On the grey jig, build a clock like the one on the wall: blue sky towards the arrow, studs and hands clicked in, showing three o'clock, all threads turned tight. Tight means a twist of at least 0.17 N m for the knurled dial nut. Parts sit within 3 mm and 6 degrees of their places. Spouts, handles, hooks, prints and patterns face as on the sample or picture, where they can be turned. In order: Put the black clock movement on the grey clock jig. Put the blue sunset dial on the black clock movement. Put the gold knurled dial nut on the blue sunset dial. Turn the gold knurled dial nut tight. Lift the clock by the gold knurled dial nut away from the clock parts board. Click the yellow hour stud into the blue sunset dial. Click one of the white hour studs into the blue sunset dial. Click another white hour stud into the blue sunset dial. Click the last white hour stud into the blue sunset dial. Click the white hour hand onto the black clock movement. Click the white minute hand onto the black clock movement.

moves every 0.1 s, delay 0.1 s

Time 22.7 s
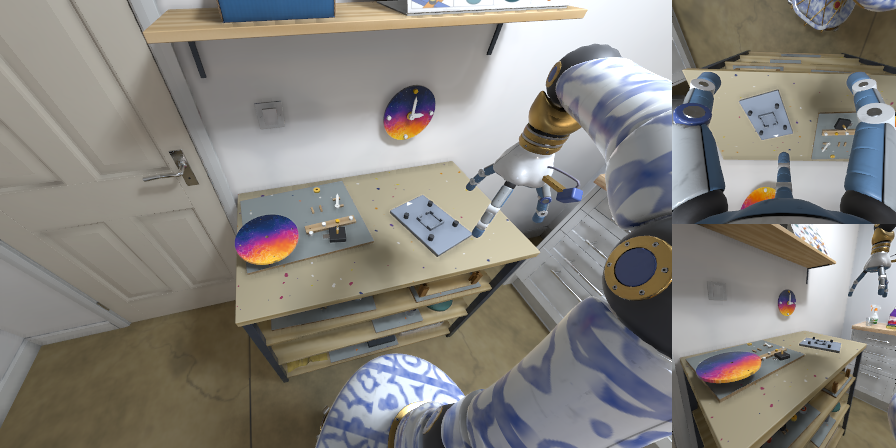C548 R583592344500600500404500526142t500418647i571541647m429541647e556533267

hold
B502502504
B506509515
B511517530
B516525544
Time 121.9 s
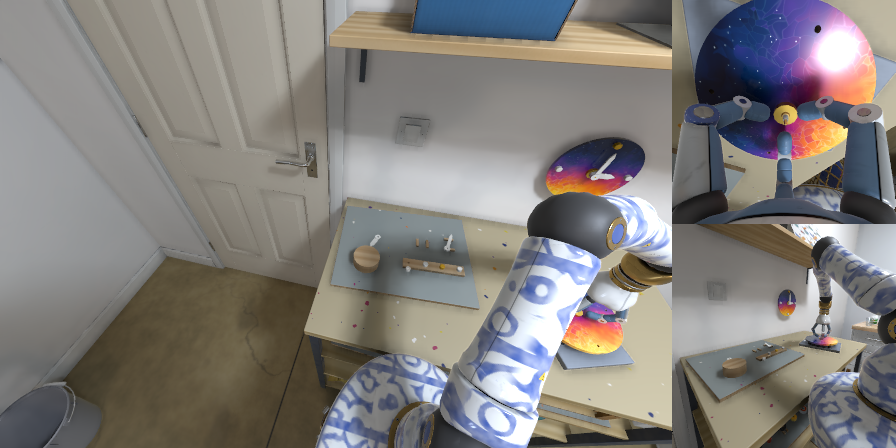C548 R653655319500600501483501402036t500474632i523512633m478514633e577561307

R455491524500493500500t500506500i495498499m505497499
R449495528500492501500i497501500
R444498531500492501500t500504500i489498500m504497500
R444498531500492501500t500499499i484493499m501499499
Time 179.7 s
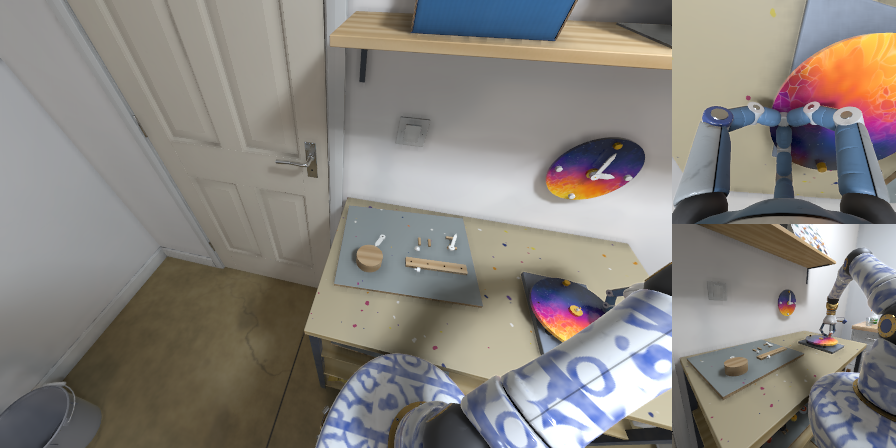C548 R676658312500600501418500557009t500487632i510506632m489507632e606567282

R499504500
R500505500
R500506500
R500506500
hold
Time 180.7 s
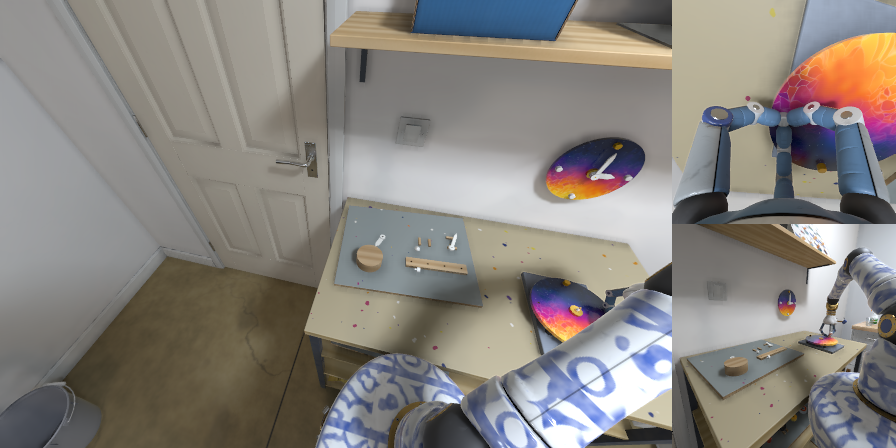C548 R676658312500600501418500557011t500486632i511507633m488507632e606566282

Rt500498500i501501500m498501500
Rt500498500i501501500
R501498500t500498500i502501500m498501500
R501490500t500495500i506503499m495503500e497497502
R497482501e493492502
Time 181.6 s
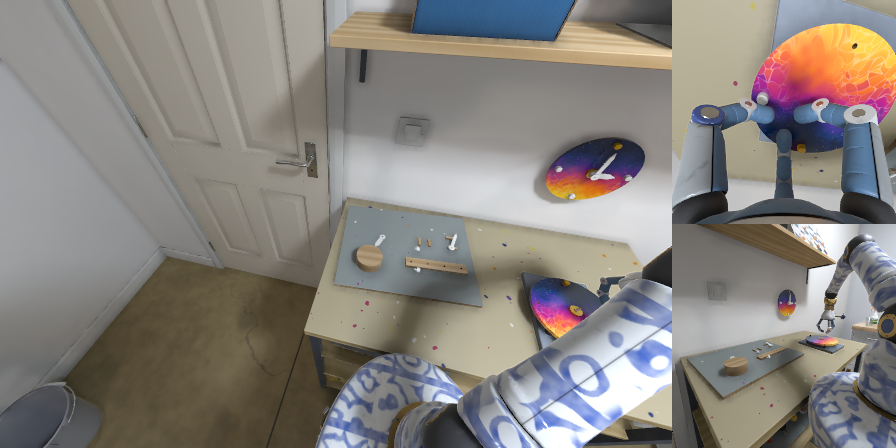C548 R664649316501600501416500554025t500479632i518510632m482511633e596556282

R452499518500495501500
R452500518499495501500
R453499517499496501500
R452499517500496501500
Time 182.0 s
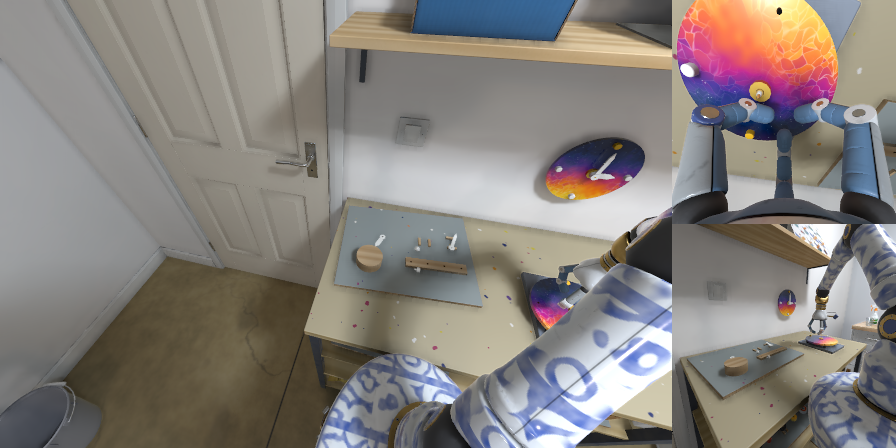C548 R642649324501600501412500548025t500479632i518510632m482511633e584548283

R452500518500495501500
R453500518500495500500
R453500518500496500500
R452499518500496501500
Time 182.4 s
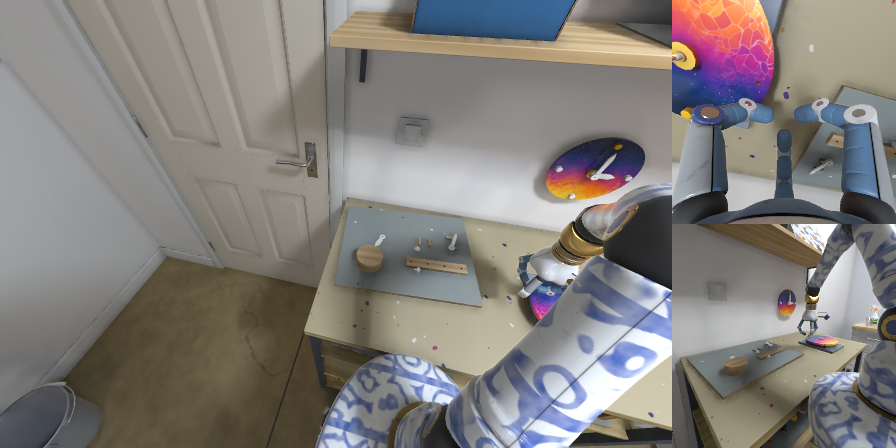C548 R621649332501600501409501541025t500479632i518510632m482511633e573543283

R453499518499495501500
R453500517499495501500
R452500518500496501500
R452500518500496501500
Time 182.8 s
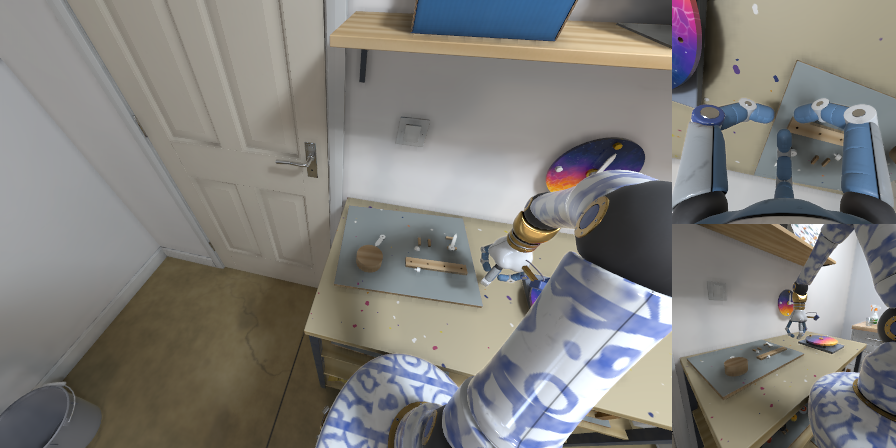C548 R600649340501600500406501535025t500479632i518510632m482511633e565540283

R452500518500495501500
R453500518500495501500
R453500518500496500500
R454502517500496500500
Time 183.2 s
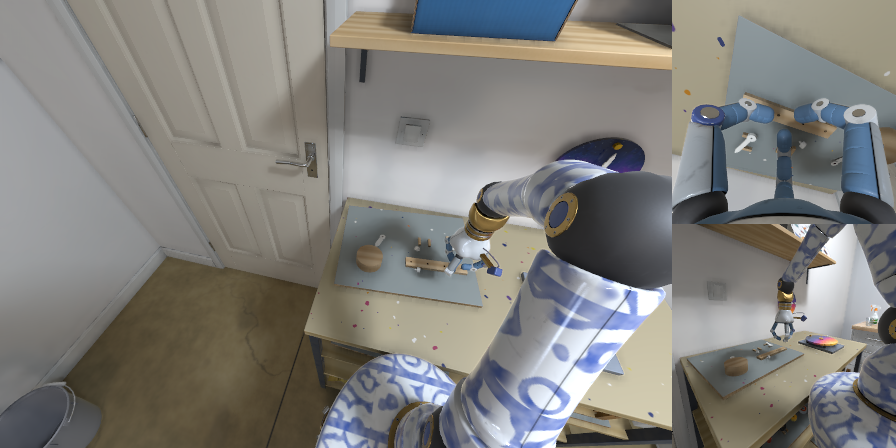C548 R578649349501600500404501528025t500479632i518510632m482511633e558540286

R461506514500496501500
R471510511500497501500
R484512506
R494512502
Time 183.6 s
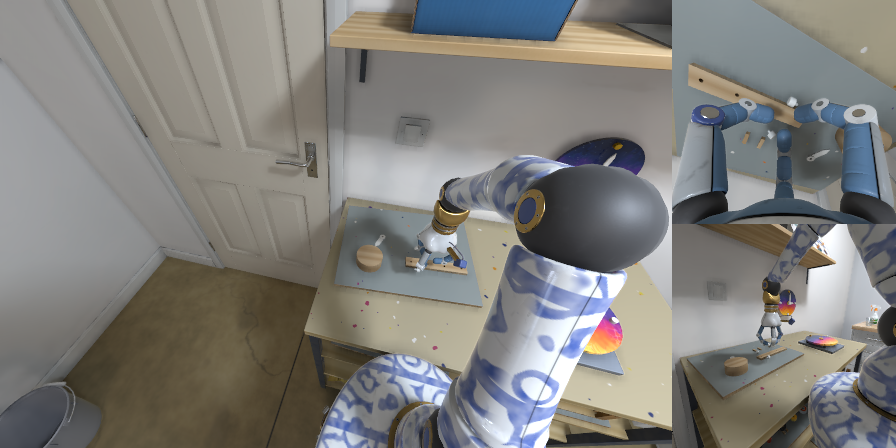C548 R565653353500600500403501524025t500479632i518510632m482511633e555541290

R500507500
hold
hold
hold
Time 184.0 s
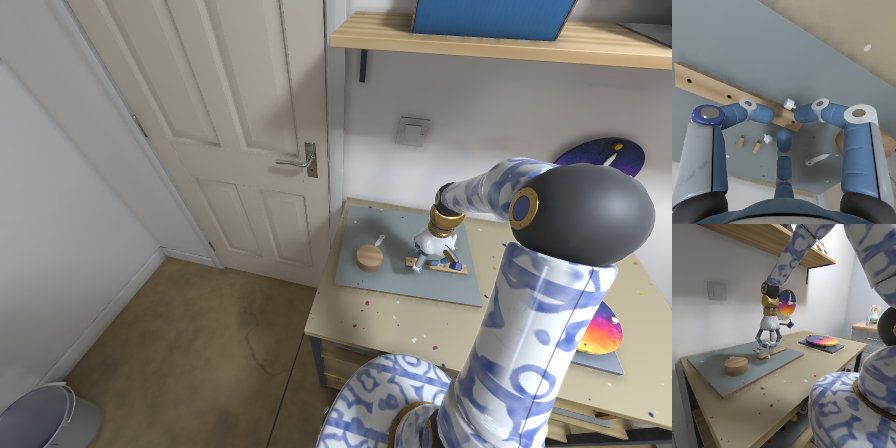C548 R565655353500600500403500524025t500479632i518510632m482511633e556542291

R500500500
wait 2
R500506499
R499512498500499500500
R499516499
R500517499e498506509
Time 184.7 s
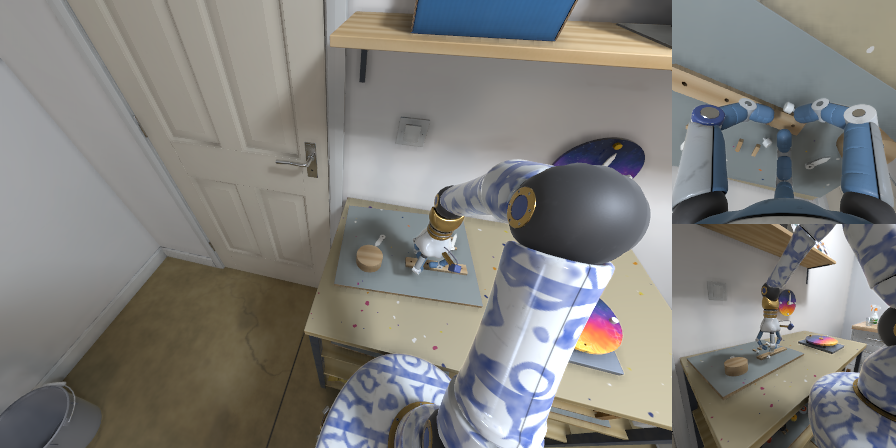C548 R565659353500600500403500523025t500479632i518510632m482511633e556543293

R501514499
R500508499
R500504497
R499501495
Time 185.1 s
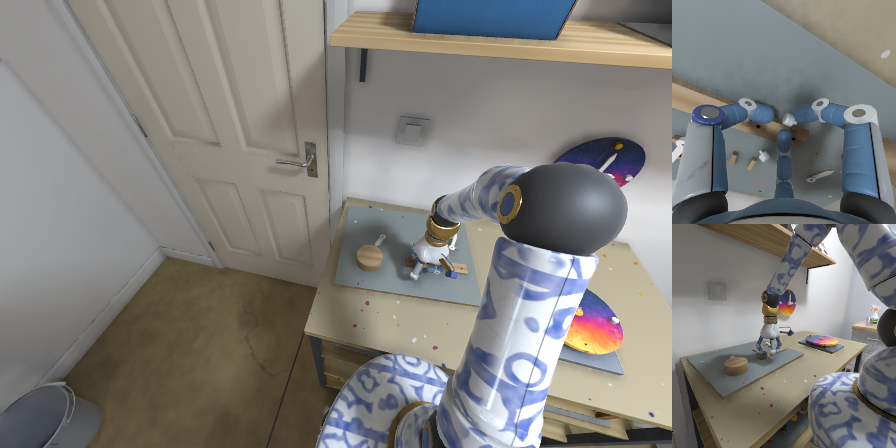C548 R565664353500600500403500523025t500479632i518510632m482511633e556545296

R499499494
R499499494
R499500494
R499500493
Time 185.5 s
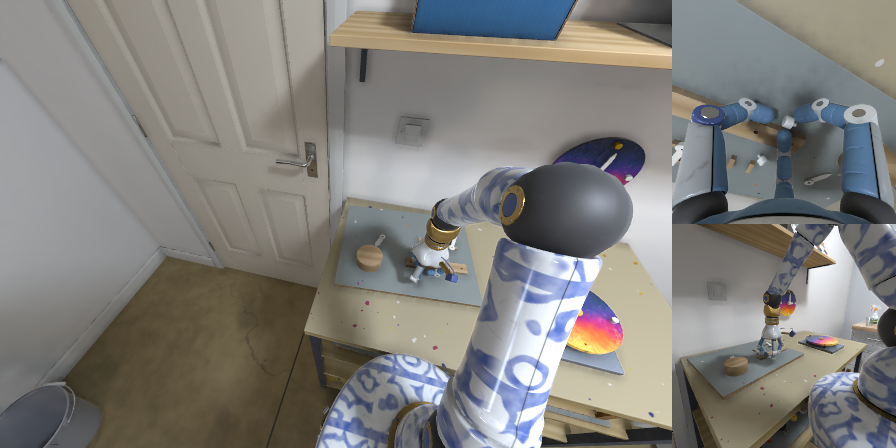C548 R565664350500600500403500523025t500479632i518510632m482511633e555544294

R499500493
R499500494
R499499495
R499499496
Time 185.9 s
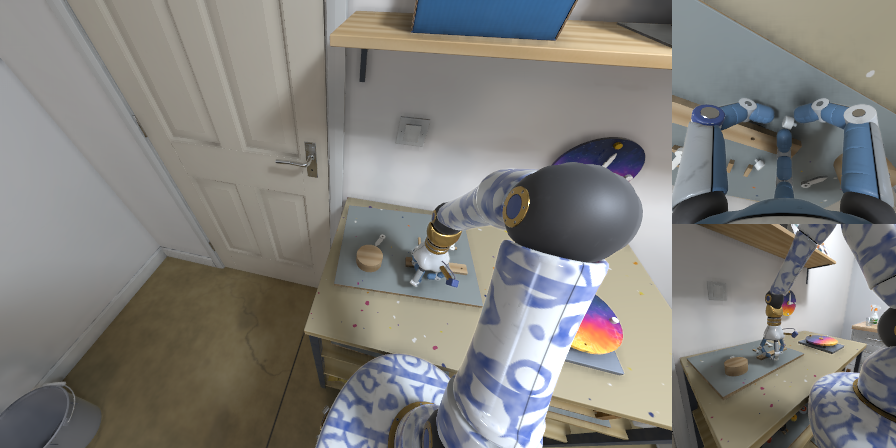C548 R564664347500600500403500523025t500479632i518510632m482511633e555543292

R499500497
hold
R500500500
hold
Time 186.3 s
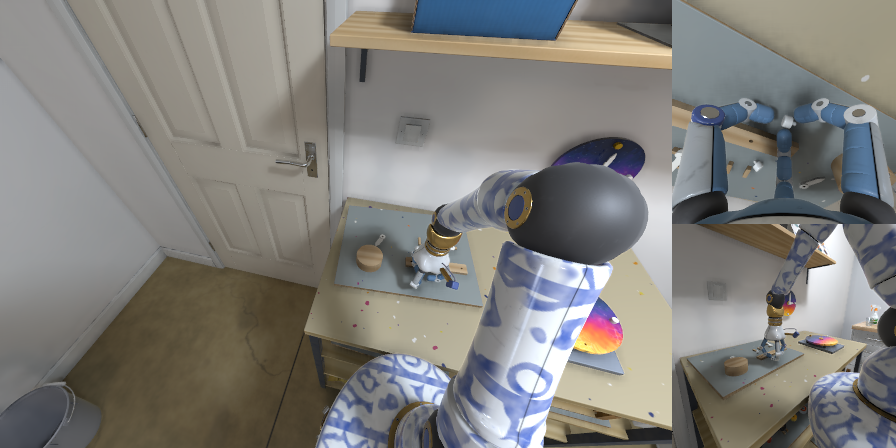C548 R564664346500600500403500523025t500479632i518510632m482511633e555542292

hold
R500500501500497500500
R501500502500494500500
R501500502500492500500
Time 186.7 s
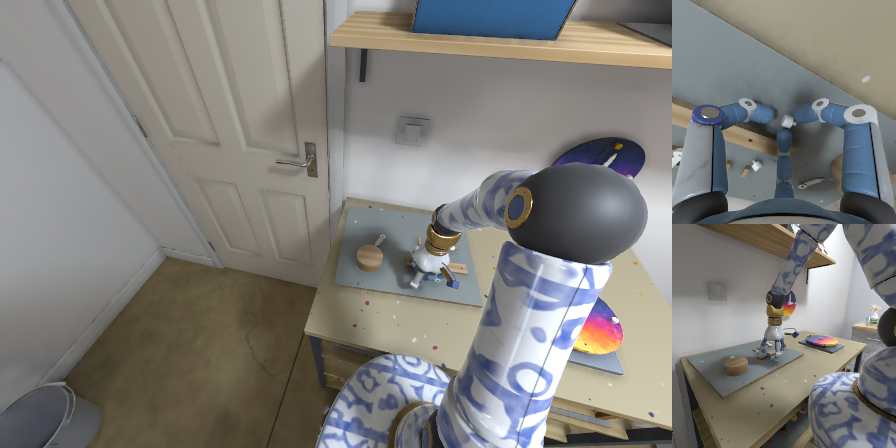C548 R564664347500600500402500519025t500479632i518510632m482511633e555543292

R501500502500491500500
R501502502500493500500
R501504501
R500503501500499500500
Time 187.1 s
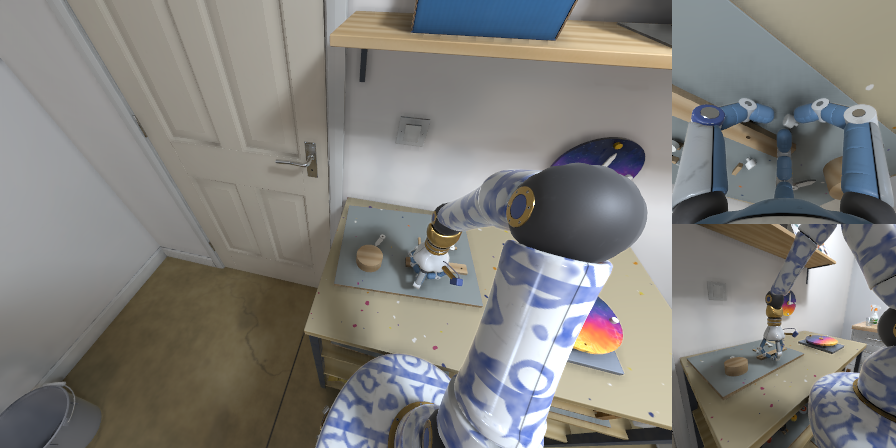C548 R564665347500600500400500509025t500479632i518510632m482511633e556543293

hold
hold
Rt500503501i498499501m503498500
Rt500505501i496498501m504497500
Rt500505500i496497500m505497500
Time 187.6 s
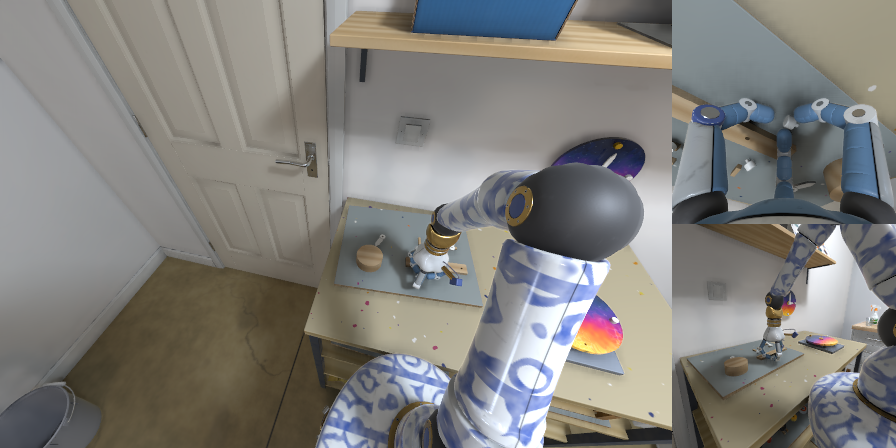C548 R564665348500600500400500509023t500481633i517510633m483510633e556543293

Rt500500499i498499499m501499499
Rt500502498i496497497m504498497
Rt500499500i499499499m501499499
Rt500502499i496498498m504498498
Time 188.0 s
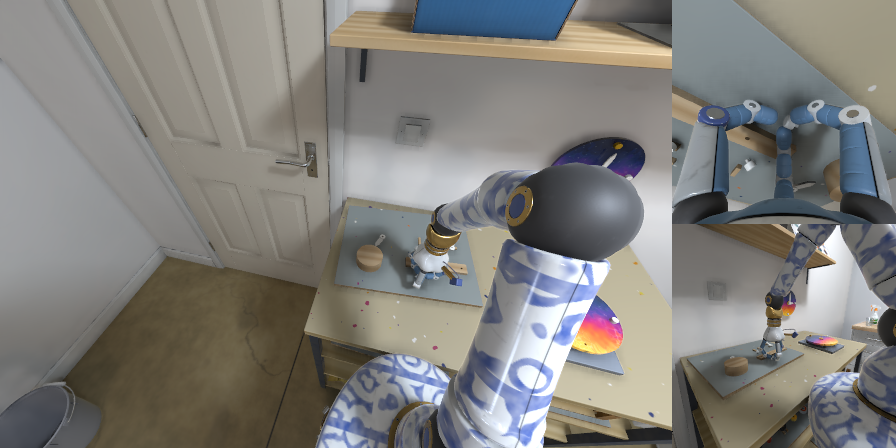C548 R564665348500600500400500509016t500484632i514507632m486508632e556543293

Rt500503499i494498497m506497497
hold
hold
hold
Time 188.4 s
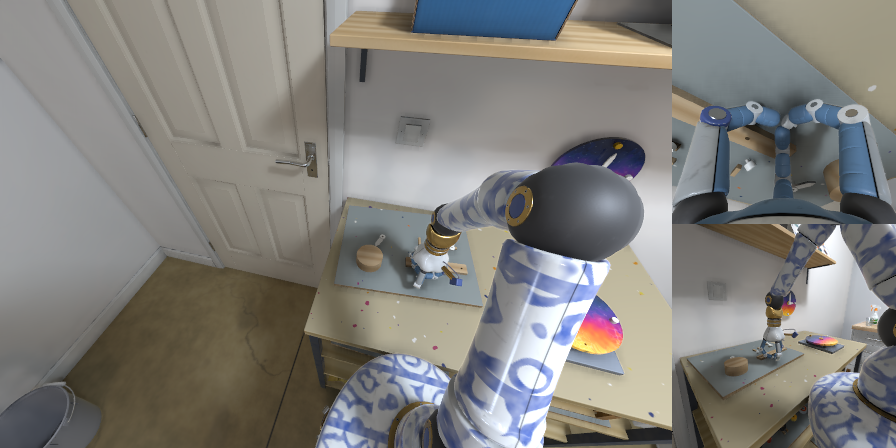C548 R564665348500600500400500509013t500487631i514506632m486505632e556543293

hold
R500498500
R500497500
R500495500
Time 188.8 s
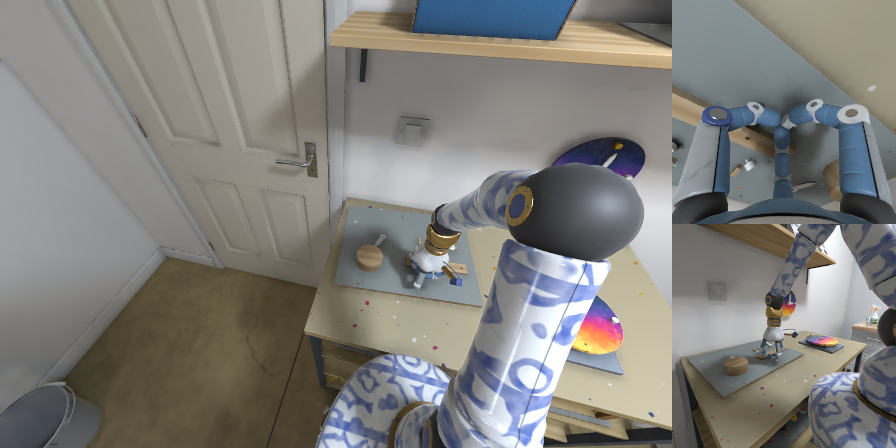C548 R564665348500600500400500509013t500487631i514506632m486505632e556543293

R500494500t500499500i495499498m504500498
R500495500t500499500i494499497m505500498
R501495500t500500499m506500497
R501495500t500501500
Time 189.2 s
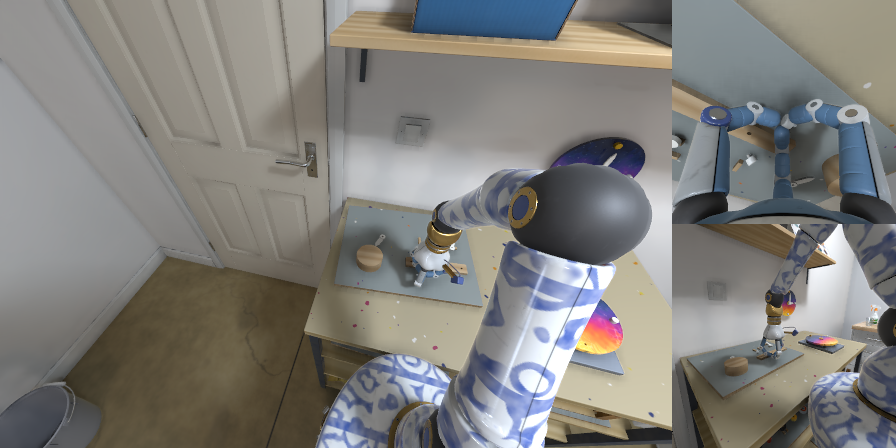C548 R564663348500600500400500509013t500486631i514506632m486505632e556542291

R500496500
R500496500
R500496500
R500497499
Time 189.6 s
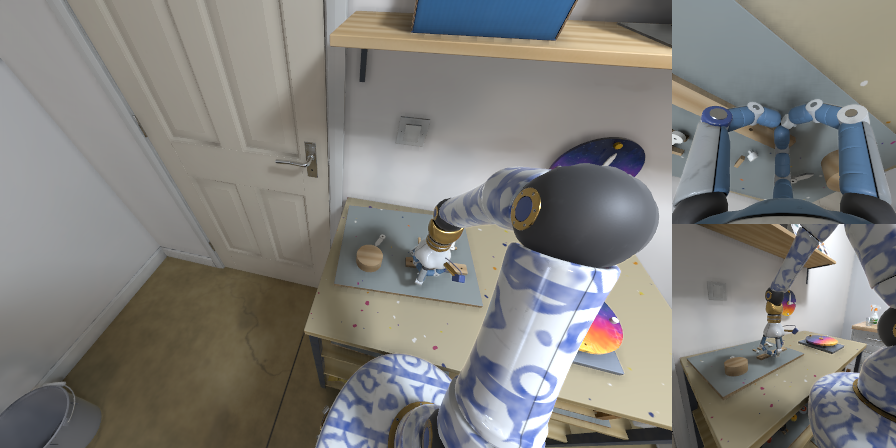C548 R564661348500600500400500509012t500487631i514506632m486505632e556542290

hold
hold
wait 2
R500498500
R501491501500500499500
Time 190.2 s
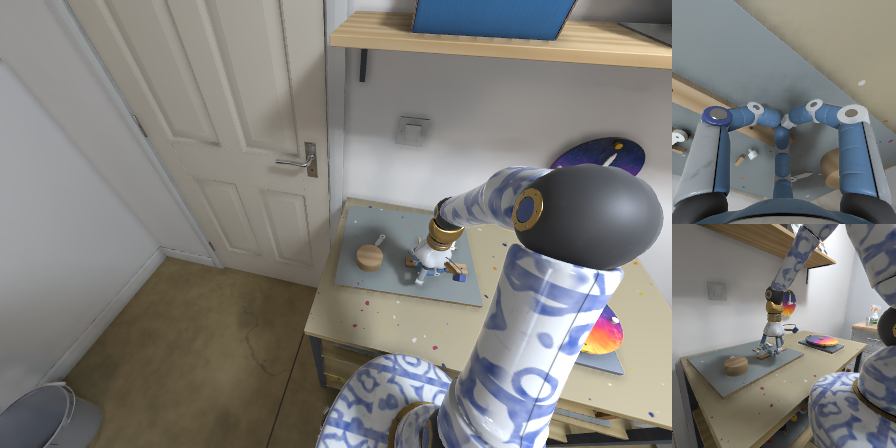C548 R564660347500600500400500509012t500487631i514506632m486505632e556541290

R503484501500500497500
R509485502499500491500
R515489503497501486500
R517494504497502483500
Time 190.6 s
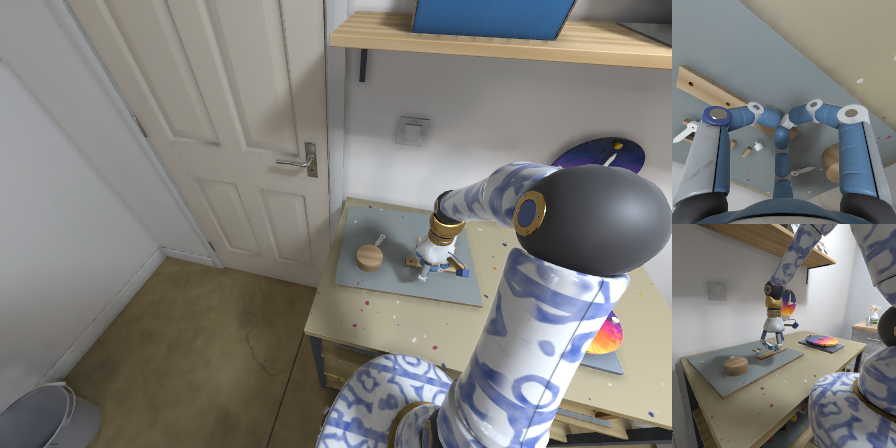C548 R568655348510600499401510509012t500487631i514506632m486505632e552540288

R518497504497501482500
R519498504497501482500
R519499504498501482500
R518499504498501481500
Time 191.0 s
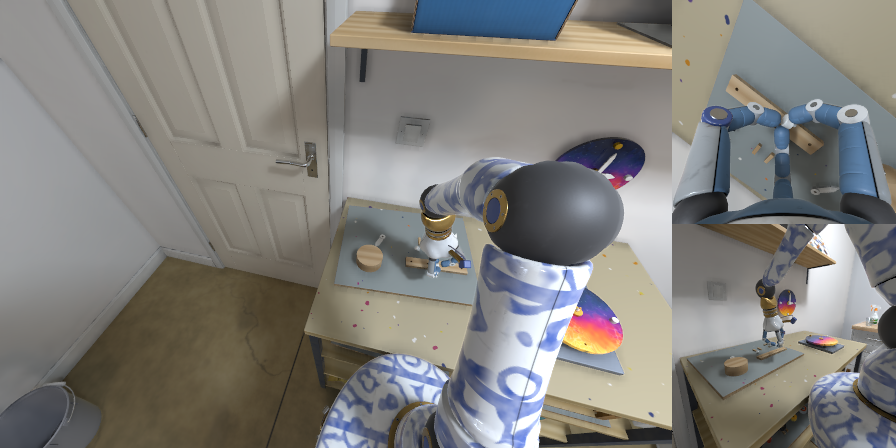C548 R577653350535593494407535510012t500487631i514506632m486505632e546542293

R518499504498501481500
R519499505498501481500
R519499504498501482500
R518499503498501482500
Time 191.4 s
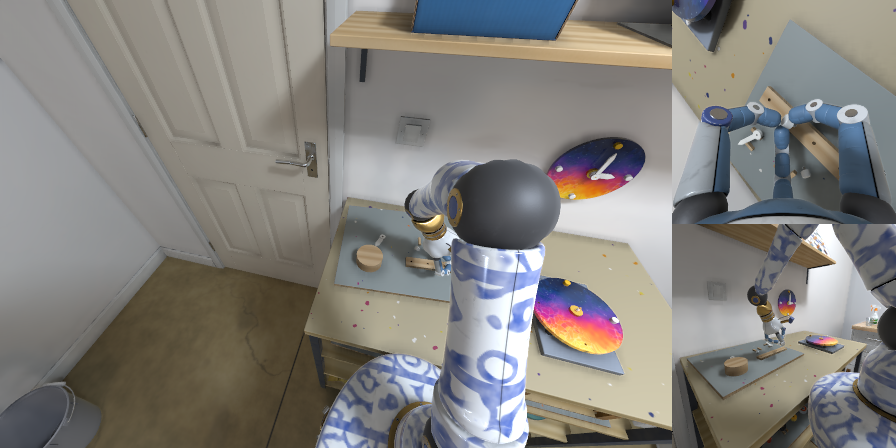C548 R586652351559580490421560510012t500487631i514506632m486505632e540547300

R519499503498501481500
R519500504498501481500
R518500504498501482500
R516503503498500484500
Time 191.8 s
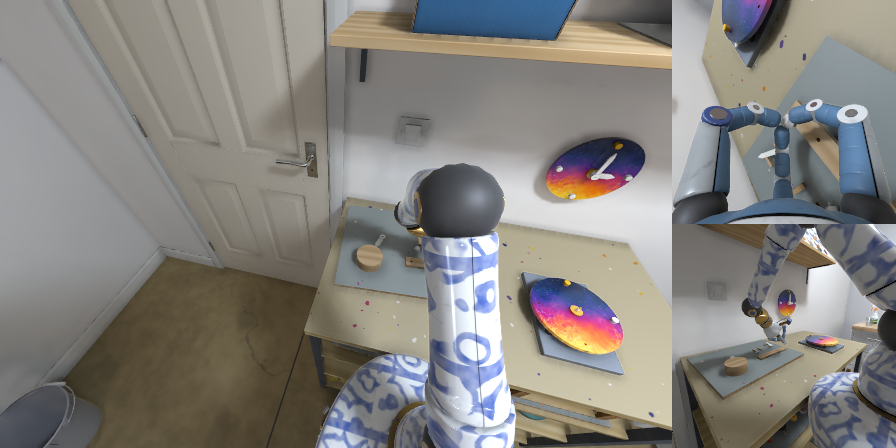C548 R595651353578560486440580509012t500487631i514506632m486505632e534555309

R513506502499500487500
R508510502500500492500
R503512500
R501508499
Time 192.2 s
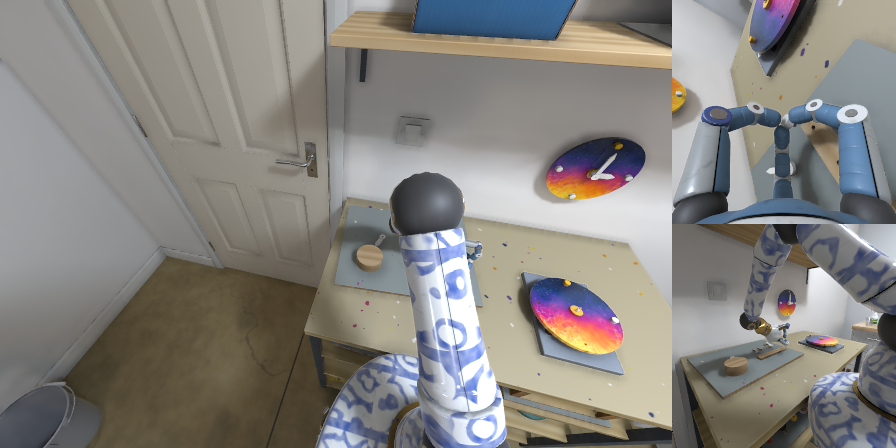C548 R600654354587547485454588508012t500487631i514506632m486505632e531562315

hold
hold
hold
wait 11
R500505500
